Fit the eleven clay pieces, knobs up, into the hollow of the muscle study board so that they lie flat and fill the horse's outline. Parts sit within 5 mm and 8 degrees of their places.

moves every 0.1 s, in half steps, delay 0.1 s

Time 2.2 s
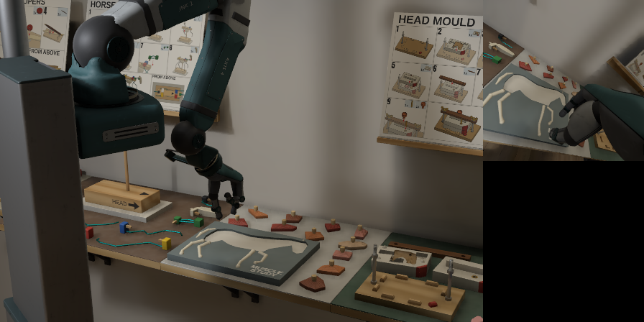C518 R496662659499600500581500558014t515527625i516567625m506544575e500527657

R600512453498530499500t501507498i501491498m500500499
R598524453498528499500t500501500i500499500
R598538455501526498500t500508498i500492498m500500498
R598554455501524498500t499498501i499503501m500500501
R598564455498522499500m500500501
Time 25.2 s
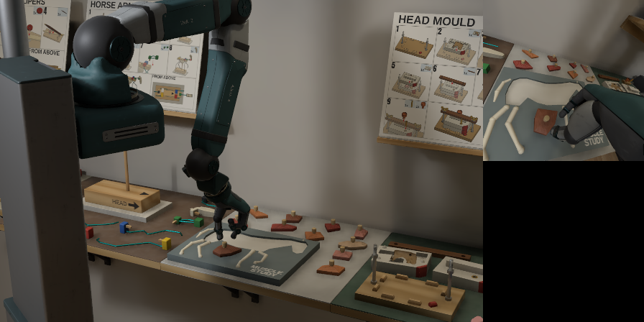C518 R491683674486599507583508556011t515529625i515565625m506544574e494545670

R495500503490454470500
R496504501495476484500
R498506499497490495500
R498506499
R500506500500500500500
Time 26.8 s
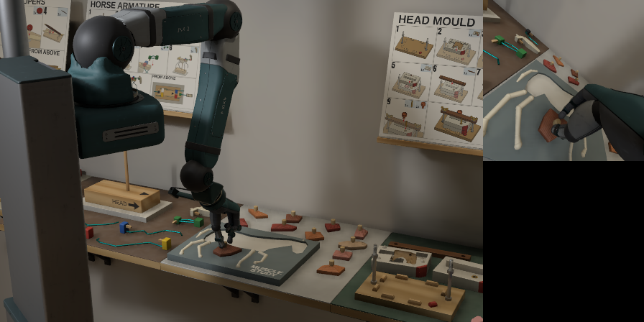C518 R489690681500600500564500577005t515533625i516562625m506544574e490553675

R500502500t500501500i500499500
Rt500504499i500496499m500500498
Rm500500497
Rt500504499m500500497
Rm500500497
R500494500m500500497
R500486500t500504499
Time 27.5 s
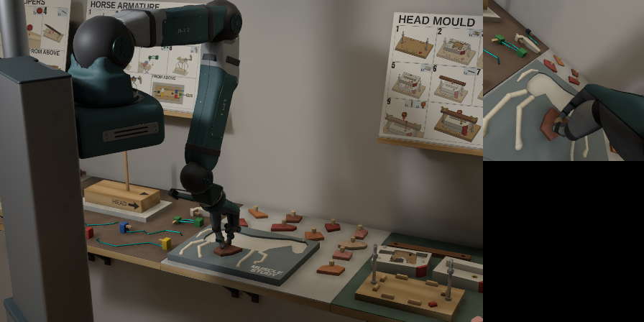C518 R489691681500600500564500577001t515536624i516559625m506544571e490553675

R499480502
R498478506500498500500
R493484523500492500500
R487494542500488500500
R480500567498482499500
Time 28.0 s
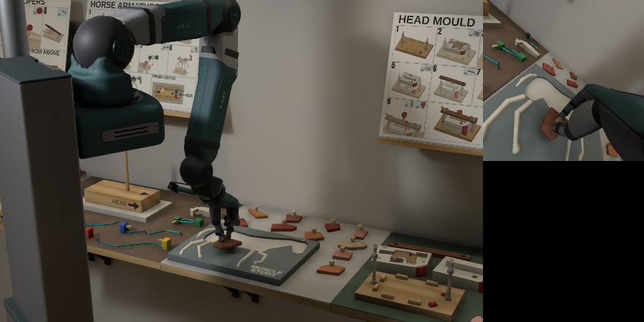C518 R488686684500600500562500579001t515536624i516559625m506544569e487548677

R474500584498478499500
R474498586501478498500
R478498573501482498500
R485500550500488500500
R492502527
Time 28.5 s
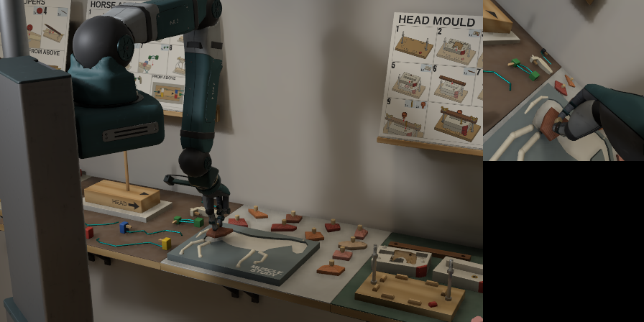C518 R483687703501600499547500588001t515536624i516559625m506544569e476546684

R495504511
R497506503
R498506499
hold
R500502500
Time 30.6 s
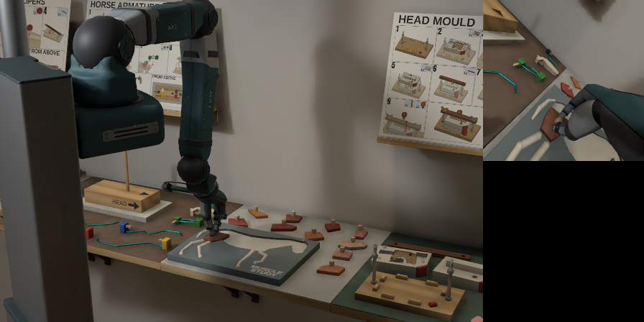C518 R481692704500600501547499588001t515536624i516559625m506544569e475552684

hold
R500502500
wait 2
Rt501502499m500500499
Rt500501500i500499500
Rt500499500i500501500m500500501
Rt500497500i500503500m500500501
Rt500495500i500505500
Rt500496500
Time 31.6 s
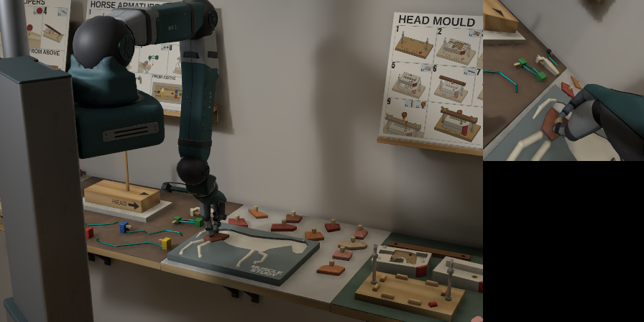C518 R481692703500600501547499588004t515534624i516561625m506544570e475552685

Rt500496500i499502500m500500501
Rm500500502
Rm500499503
R500498500m500499503
R500496500m500500502
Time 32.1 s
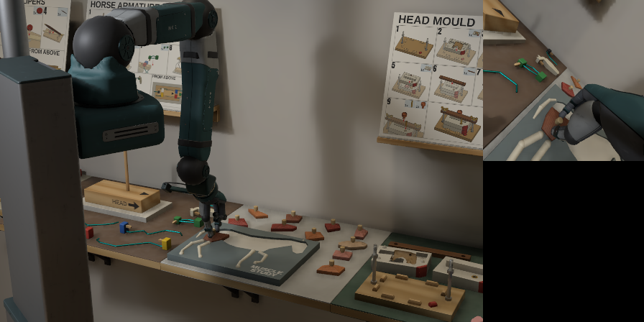C518 R481692704500600501547499588009t515529624i515564625m506543572e475552685

R500490500m500500502
R500484500
R506478500
R515474498498502499500
R540482493498510499500
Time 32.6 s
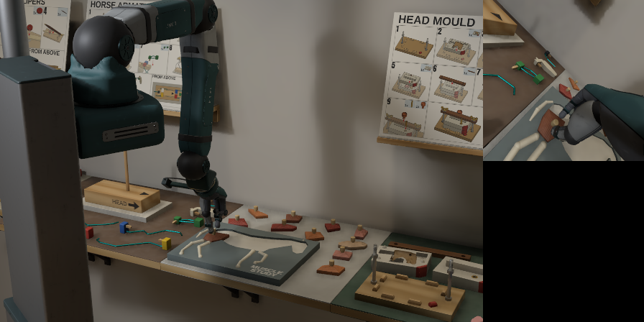C518 R483688703501600500548500588009t515529624i515564625m506543574e476548684

R566492491500516500500
R590500486500522500500
R608500483500526500500
R617500481500526500500
R617498481500524500500
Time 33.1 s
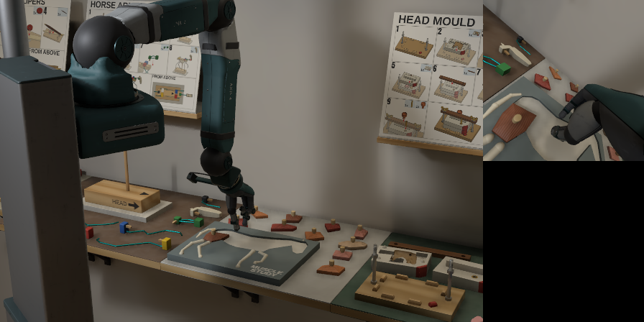C518 R505687700500600500564500577009t515529624i515564625m506543574e489546675

R617498481500522500500
R617500479500522500500
R617500479501520498500
R617500479501520498500
R617498479500518500500
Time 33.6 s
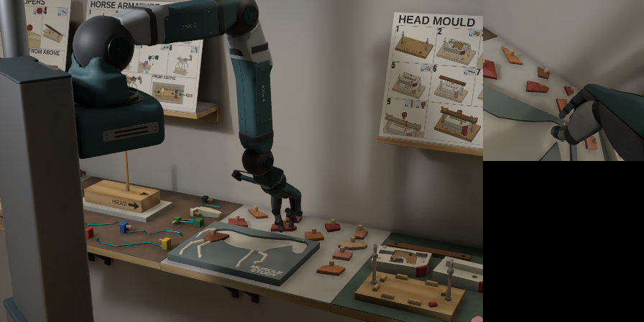C518 R535687696500600500577500563009t515529624i515564625m506543574e501549663

R617498479500518500500
R615498481501516498500
R613500480501514498500
R602500481501512498500
R584500484500510500500
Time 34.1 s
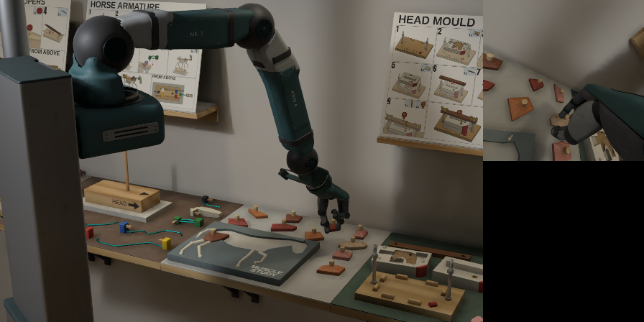C518 R563687692500600500585500552009t515529624i515564625m506543574e508555654

R557500490500506500500
R531500493
R512504495501502498500
R502506499
R500506500
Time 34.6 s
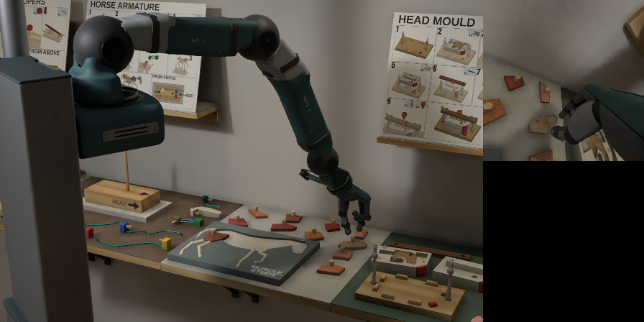C518 R571688691500600500587500549009t515529624i515564625m506543574e509560651

R500504500
hold
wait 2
R505506506
R509512511500498500500
R507524512
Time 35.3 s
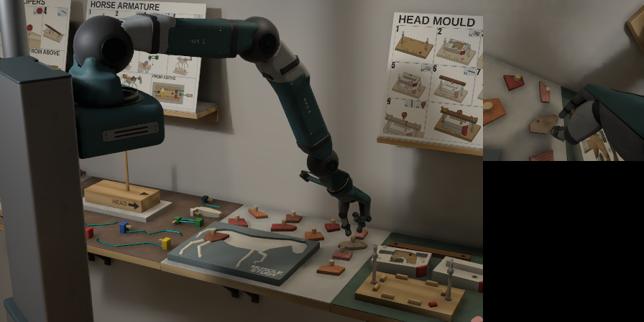C518 R572689691500600500587500549009t515529624i515564625m506543574e509562651

R500530513500498500500t500505500i500496500
R495528509
R496516505i500495500
Rt500501500i500499500
R500502500t501503499i501496499m500500498
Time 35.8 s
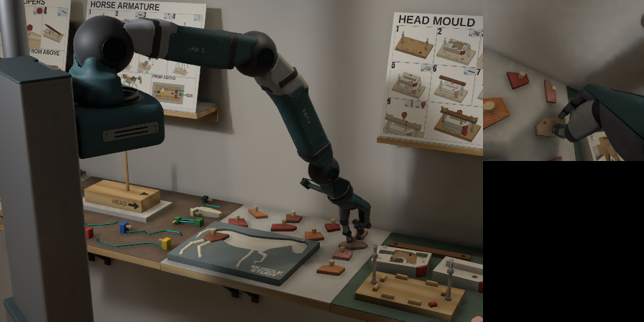C518 R572695694500600500586500550003t515534624i515561625m506543574e508568652

R500502500t501504499m500500497
Rm500500497
Rm500500497
Rm500500497
R500500500
R500494500
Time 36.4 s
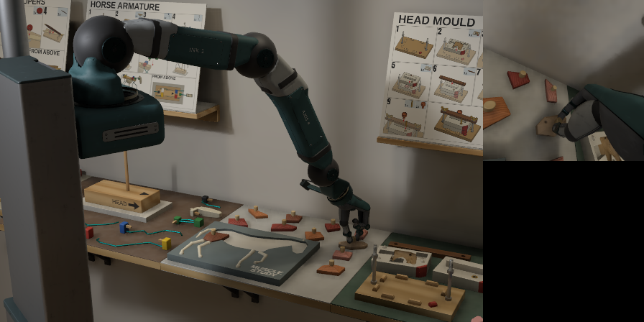C518 R572695694500600500586500550001t515535624i516559625m506544569e508569652

R498484499
R494464498501502502500
R485446495502508507500
R460442488507520519500
R433452480512534529500
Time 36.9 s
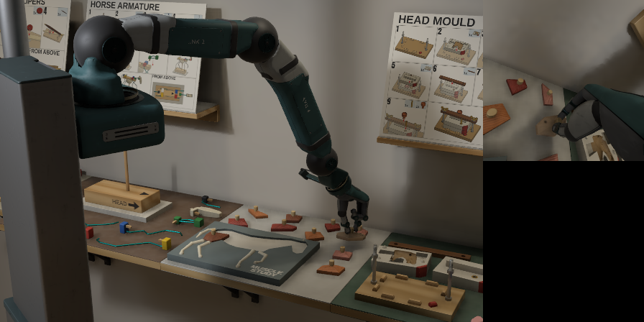C518 R568686692495600503590504544001t515535624i516559625m506544569e508556653

R411472471514548538500
R397490466512556543500
R391500467509560545500
R389502466508562542500
R385504467505562539500
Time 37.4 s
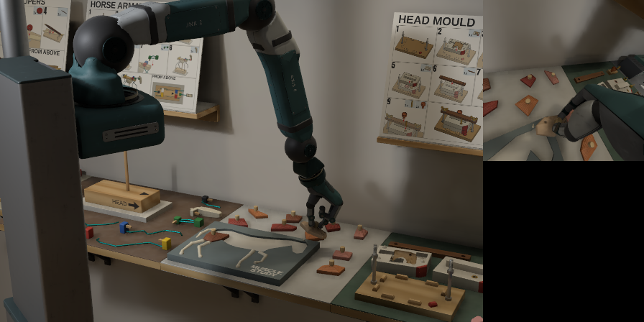C518 R544682686469593521595530506001t515535624i516559625m506544569e507543653

R383504466501562538500
R385504467497560537500
R382502468491560535500
R382502468488558532500
R384502471485556529500
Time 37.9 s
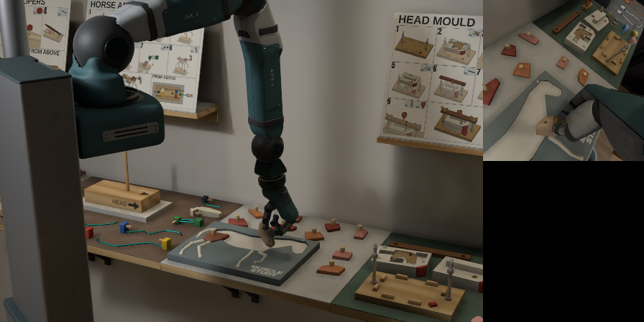C518 R511682677459581542567558454001t515535624i516559625m506544569e502536659

R394504472484550524500
R411508477484540518500
R440518484488526511500
R469526493492512506500
R489524496497504503500
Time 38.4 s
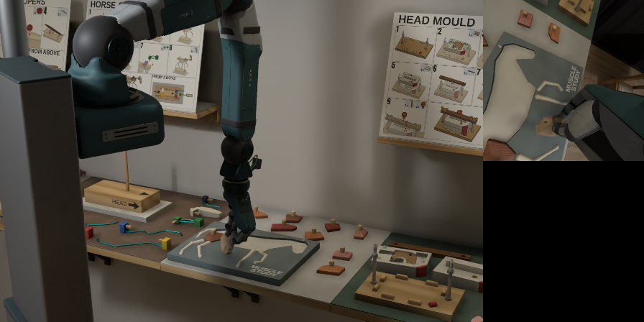C518 R492685673461580545541559431001t515535624i516559625m506544569e496538666

R498516499
R497510503500498500500
R493508508500496500500
R490508514500494500500
R490510514500494500500
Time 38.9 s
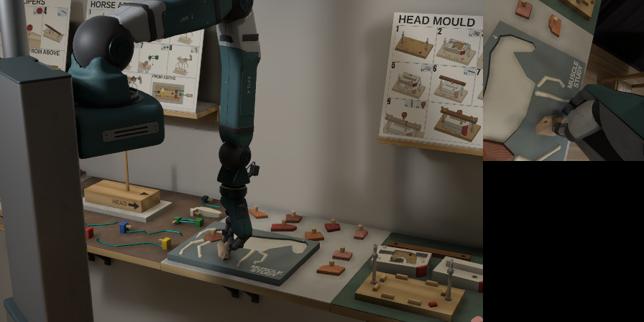C518 R490689674460580544542559431001t515535624i516559625m506544569e495541668

R492510512500494500500
R495508509t500501500
R496506507500498500500t500499500i500502500
Rt500498500i499504501
R499504504t501497500i499507501
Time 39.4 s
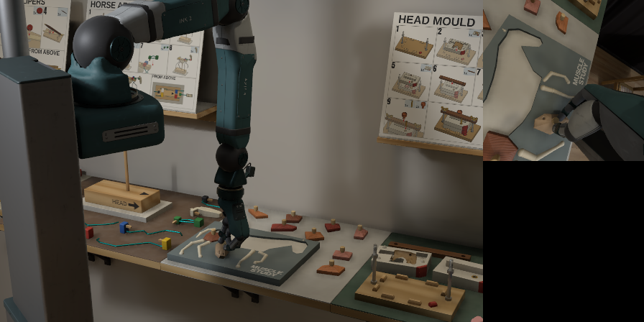C518 R489690676459580543545559433001t515534624i517555624m506543569e494542670

R499502502t501496500i499508502
R500496500
R500486500500498500500i499508502
R500472500m500500501
R500464500502494499500m500500502
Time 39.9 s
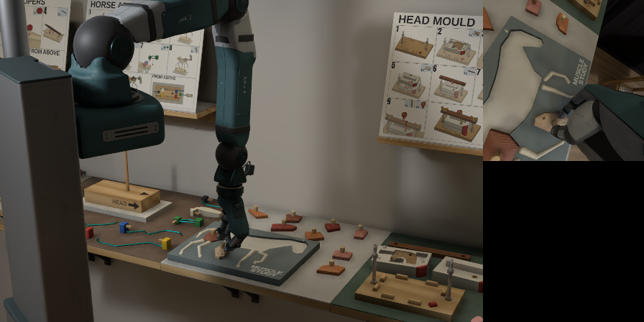C518 R488687676458580542545559433009t515530624i516564625m506543569e493540670

R502470499508480494500t500499500m500500502
R505484497514462490500m500500502
R505494497518440482500m500500502
R506498500520426475500m500500502
R504498501521418467500m500500502
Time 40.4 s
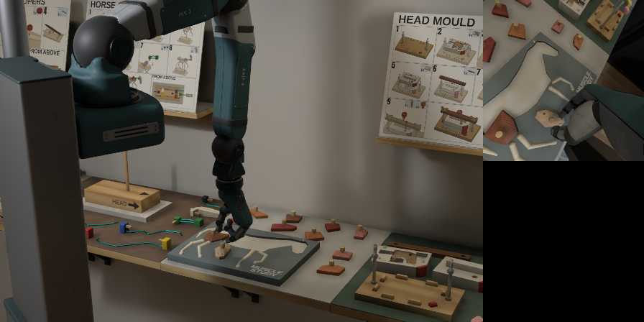C518 R489683676452581534573558464010t515529624i516564625m506543572e494536668

R502498501516414463500m500500502
R500498500511414457500
R499498502508414454500
R495496503504414451500
R491496501499418448500
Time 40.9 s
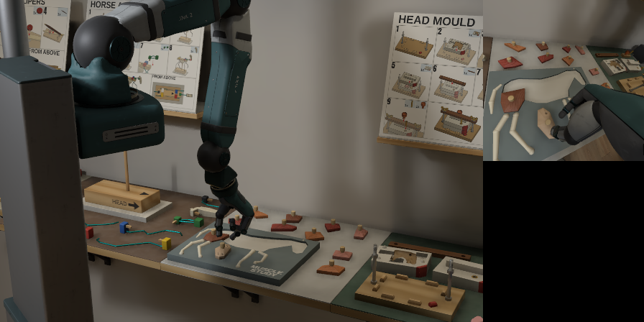C518 R490683675466593512591530529010t515529624i516564625m506543574e495539668

R492498500499428449500
R492500500496440457500
R496502501497460470500
R496504501498480485500
R498506501500492494500
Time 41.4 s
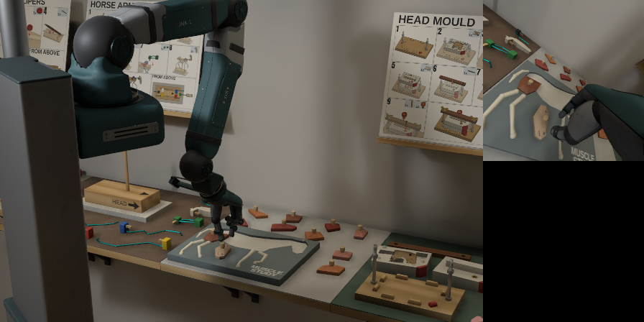C518 R490683675499600500568501573010t515529624i516564625m506543574e493546672

R500506500501498498500
R500506500
R500504500
hold
hold
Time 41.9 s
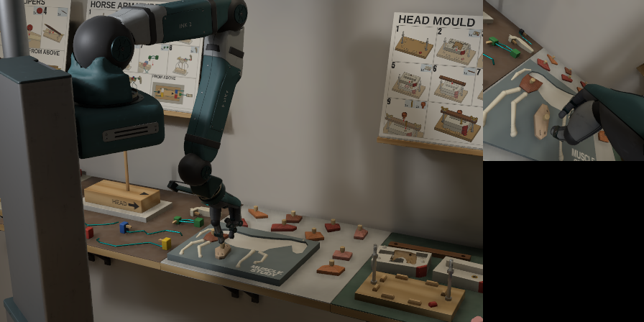C518 R490684675500600500568500574010t515529624i516564625m506543574e493548672

R503502505
R505506512500498500500
R498514514500496500500
R490522514500494500500
R485526514500494500500
R486524512500494500500t500504500i500495500
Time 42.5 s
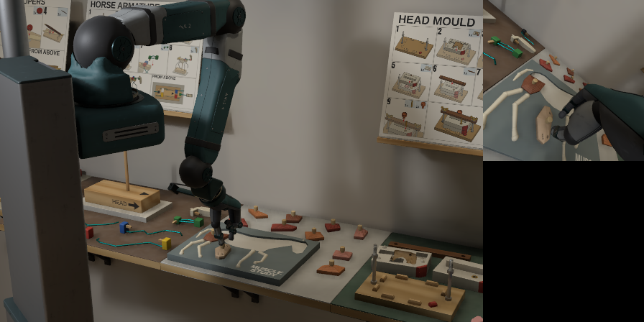C518 R489688678500600500565500576010t515529624i516564625m506543574e491552674

R491516510
R494508505500498500500t500504500i500495500
R498502501t500504500i500497500
R498502499t500501499i500497499
Rt500503499i501496499m500500498
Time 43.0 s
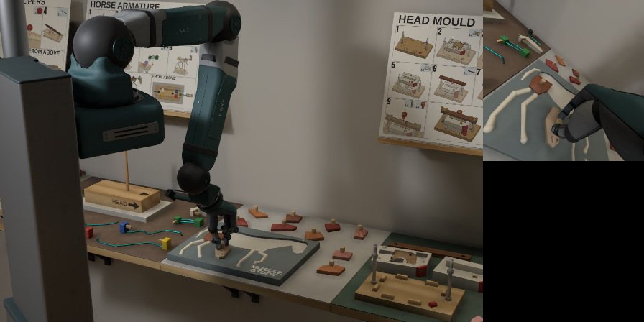C518 R488691679500600500564500577002t515534624i516559626m506543574e489554675

Ri501495499m500500497
R500500500m500500497
R500498500i500497499m500500497
R500492500t500504499m500500497
R500482500
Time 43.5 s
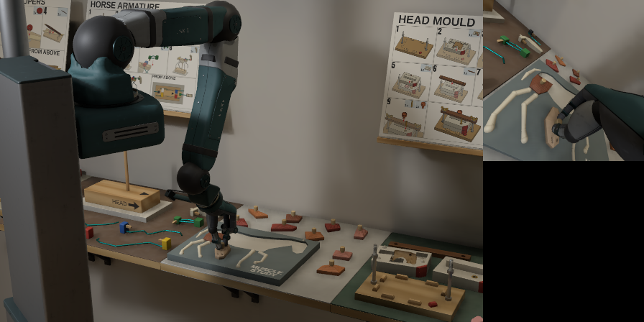C518 R487691679500600500564500577002t515533624i516557625m507543570e489553675

R506476502
R514474502501502498500
R540482506502504494500
R569494508500506492500
R596500513502508488500
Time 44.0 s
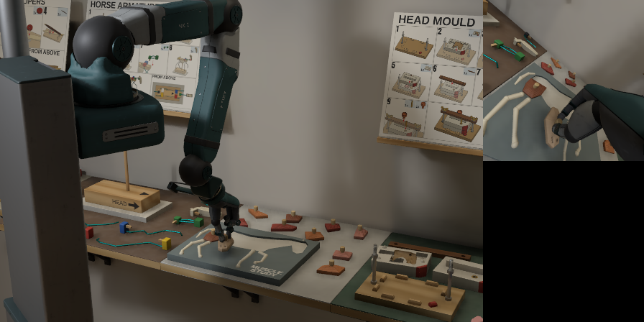C518 R493685680503600501565498576002t515534624i516558625m507543569e492548672

R614500516500508485500
R621500516501506484500
R621498516499504483500
R611498513499502483500
R597500511498502485500
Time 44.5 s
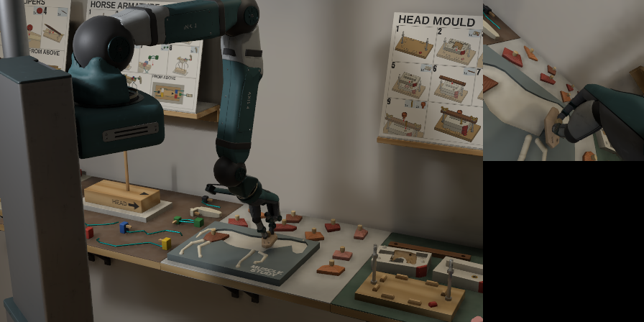C518 R523686685515599500568489573002t515534624i516558625m507543569e501548663

R565502505
R535502502499502496500
R513504500
R504506499501500498500
R500506500
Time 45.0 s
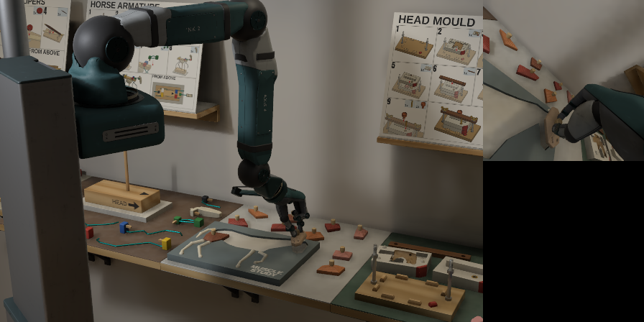C518 R535686686521598499568486572002t515534624i516558625m507543569e503551660

R500504500
hold
hold
hold
R500504500
R502508501502502501500
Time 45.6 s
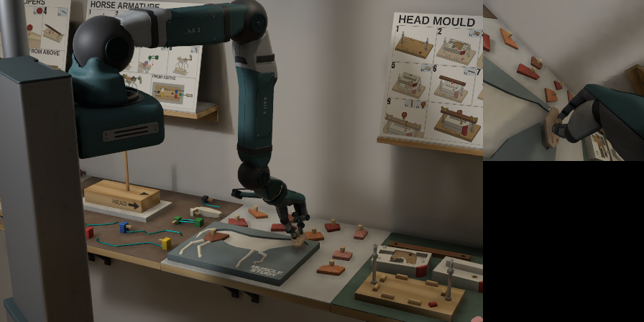C518 R535687686521598500568485572002t515534624i516558625m507543569e503551660

R500510500
R500512500
R500512500
R500510500
R500506500
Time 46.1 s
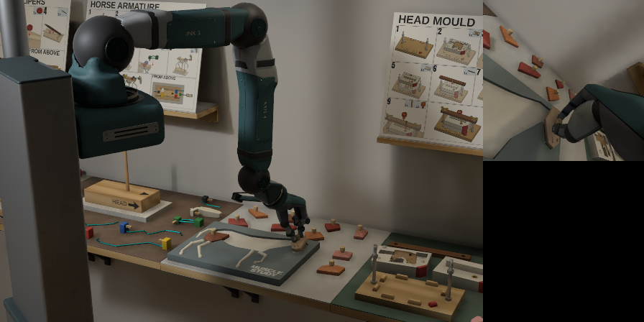C518 R535690686521598500569485571002t515534624i516558625m507543569e503554660

R499506498
hold
R499502498
R501502498496500505500
R504504499493502510500
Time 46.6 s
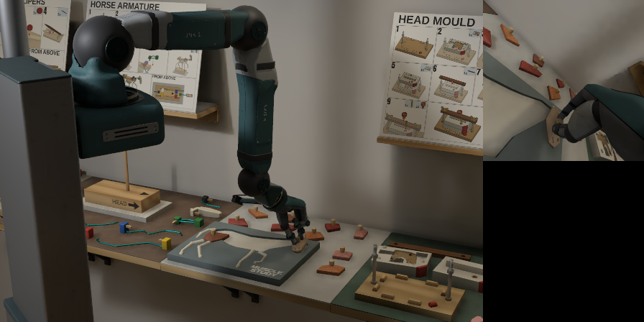C518 R535691686521598500569485571001t515534624i516558625m507543569e503555660

R506504502491502514500t501502500
R506504502490500514500
R506504502490500514500
R506504502490500512500
R504502501493500508500
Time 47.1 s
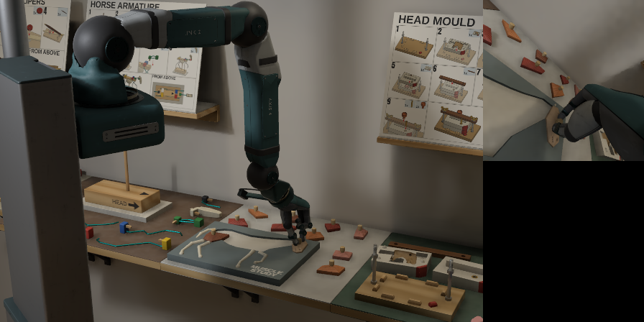C518 R536692686510599492570499571001t516534624i516558625m507543569e504552660

hold
R501502498t500503499
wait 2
Rt500501500i500499500
Rt500499500i500501500
Rt500496500i500503500
Rt500495500i499505500
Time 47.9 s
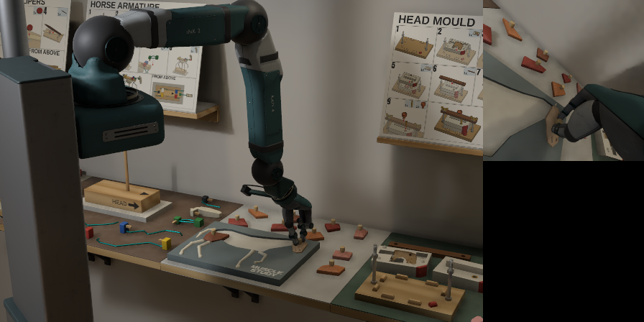C518 R536692686507599490570502572003t516533624i516558625m507543569e504552660

hold
Rt500498500i499505500
hold
Ri500503500
hold
